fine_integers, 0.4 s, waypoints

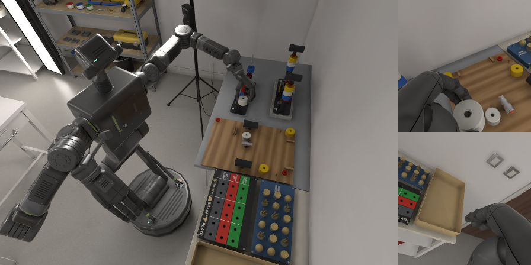R 380 -306 450, 0 0 -100, 100 0 0, 96, tips 15 -12 123, 21 106 124, 4 106 125, -13 107 122, -28 104 102. L 423 462 237, 8 -41 -91, -98 -21 1, 39, tips 16 -18 124, 25 -71 125, 6 -72 125, -10 -43 56, -22 -42 51. Base. Camera 743 -402 1126, -36 50 -79, 84 54 -5
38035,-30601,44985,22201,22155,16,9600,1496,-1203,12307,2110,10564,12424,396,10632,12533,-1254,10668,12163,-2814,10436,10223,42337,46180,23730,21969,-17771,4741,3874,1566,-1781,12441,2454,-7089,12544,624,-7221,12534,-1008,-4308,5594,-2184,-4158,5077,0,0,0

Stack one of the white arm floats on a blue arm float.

38033,-30563,44996,22202,22155,16,9600,1492,-1200,12307,2112,10562,12425,393,10631,12533,-1256,10666,12164,-2815,10434,10224,36745,55960,29379,16625,-22121,3536,2388,1759,-4467,11816,2269,-5764,12235,593,-5895,12126,-1019,-4334,5576,-2146,-4158,5075,-4,5,-1
